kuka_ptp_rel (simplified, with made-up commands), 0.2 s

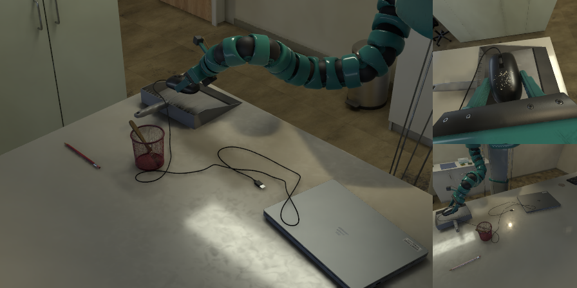R joints -60 16 31 20 1 -38 -128, 762 -51 82, 57 -43 -70, -60 -80 1, 64. Torso joints 817. Camera 612 1839 1136, 3 -83 -56, -100 -2 -1

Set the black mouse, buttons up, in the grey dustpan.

PTP_REL {A1 0.66, A2 -0.15, A3 0.08, A4 0.14, A5 0.78, A6 0.04, A7 0.45}
GRIP(53.8)
